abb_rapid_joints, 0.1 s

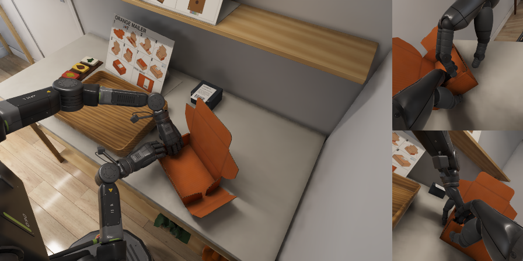R joints 23 0 -62 96 -43 -67 72, 465 103 70, 57 15 -81, 82 -2 57, 35, tips 15 23 124, 22 78 126, 4 70 125, -13 71 122, -27 72 109. L joints 69 27 -84 57 112 -63 -78, 532 117 17, 1 0 -100, 9 100 0, 8, tips 14 -42 124, 20 -64 124, 4 -66 124, -13 -65 122, -28 -66 109. Torso joints 306. Base. Camera 268 -421 894, 38 49 -78, 80 -60 1
T_ROB_R: MoveAbsJ [22.5,0.2,-61.9,96.4,-43.4,-66.8,72.1], vmax, fine, tool0;
T_ROB_R: g_MoveTo 35.4;
T_ROB_R: Set_thumb [14.8,23.2,124.1];
T_ROB_R: Set_index [21.9,77.6,126.0];
T_ROB_R: Set_middle [3.6,69.5,125.2];
T_ROB_R: Set_ring [-12.8,70.8,121.7];
T_ROB_R: Set_little [-27.4,72.2,109.0];
T_ROB_L: MoveAbsJ [69.0,26.6,-83.6,56.5,112.4,-63.2,-78.3], vmax, fine, tool0;
T_ROB_L: g_MoveTo 8.0;
T_ROB_L: Set_thumb [14.3,-42.0,123.6];
T_ROB_L: Set_index [20.4,-64.4,124.4];
T_ROB_L: Set_middle [3.7,-65.7,124.2];
T_ROB_L: Set_ring [-12.5,-64.9,121.6];
T_ROB_L: Set_little [-27.8,-66.5,108.8];
Set_torso [306.1];
Set_base [0.0,0.0,0.0];

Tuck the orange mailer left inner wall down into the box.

T_ROB_R: MoveAbsJ [22.8,0.0,-61.3,94.1,-41.0,-67.0,71.3], vmax, fine, tool0;
T_ROB_R: g_MoveTo 20.4;
T_ROB_R: Set_thumb [14.9,24.1,123.9];
T_ROB_R: Set_index [19.9,60.6,124.0];
T_ROB_L: MoveAbsJ [69.1,26.3,-83.5,56.2,112.5,-63.4,-78.5], vmax, fine, tool0;
T_ROB_L: g_MoveTo 0.0;
T_ROB_L: Set_thumb [16.3,-48.0,121.6];
T_ROB_L: Set_index [21.0,-63.2,124.2];
T_ROB_L: Set_middle [3.7,-65.8,124.2];
T_ROB_L: Set_ring [-12.5,-63.8,120.9];
T_ROB_L: Set_little [-27.9,-66.5,108.8];
Set_base [0.1,0.0,0.0];
